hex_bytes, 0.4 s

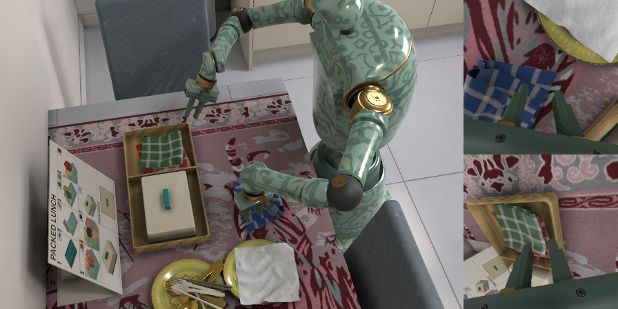R -159 1509 1351, -39 86 -33, 87 46 17, 23. L 46 1563 975, 0 100 1, -90 0 -44, 34. Base. Camera 1629, -1 79 61, 100 1 0

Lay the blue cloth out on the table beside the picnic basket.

800800800800800800CB48167FB82E80480080FA8C800800800
